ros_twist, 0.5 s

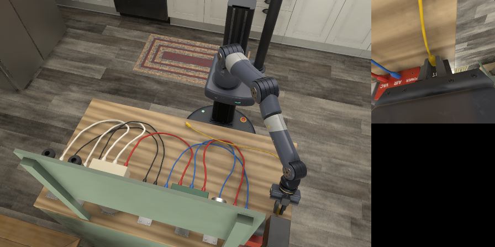R 724 345 37, 43 -1 -90, 0 100 -1, 16. Base. Camera 1177 76 1288, -52 -15 -84, -26 97 -1

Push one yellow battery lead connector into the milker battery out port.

twist: {linear: {x: 0.036, y: 0.001, z: -0.006}, angular: {x: 0.00, y: 0.01, z: 0.01}}
gripper: {position: 0.000}
cmd_vel: {linear: {x: 0.000, y: 0.000}, angular: {z: 0.000}}
